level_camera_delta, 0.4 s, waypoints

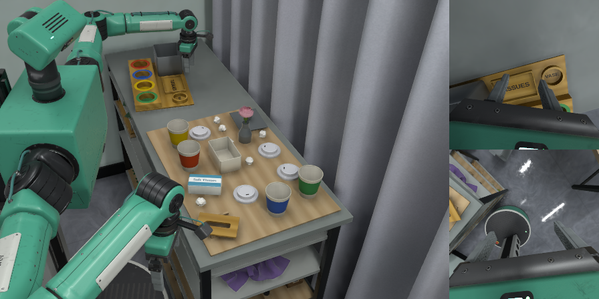R -120 820 621, -1 100 0, -19 0 -98, 110. L -145 955 1761, 0 100 1, -23 1 -97, 56. Base. Camera 1080, 0 63 78, 100 -1 0

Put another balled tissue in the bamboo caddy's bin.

R500500500 L569523360499523500500 B500500500
